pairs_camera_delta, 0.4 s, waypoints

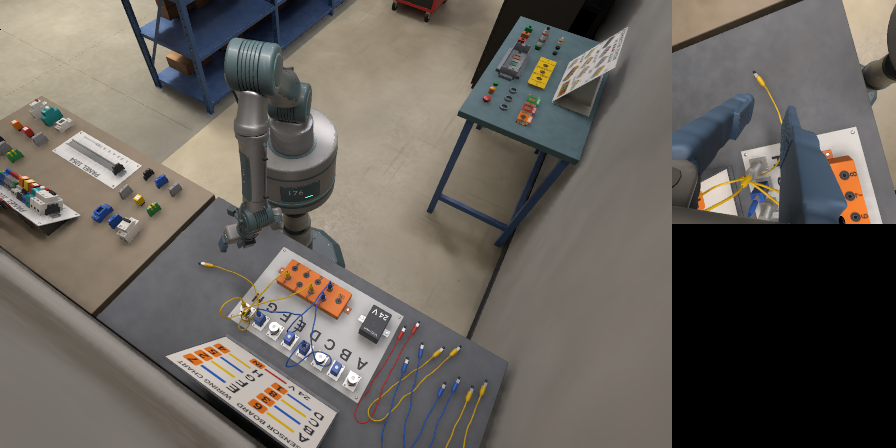R -317 62 1229, -42 33 84, 84 -22 50, 38. Base. Camera 1254, 5 -55 -84

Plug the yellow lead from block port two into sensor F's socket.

position x=-28 y=-4 z=+8 rotation rx=+7.6 ry=-9.7 rz=-3.1 | base forward=+1 left=-1 turn_left=+0.0
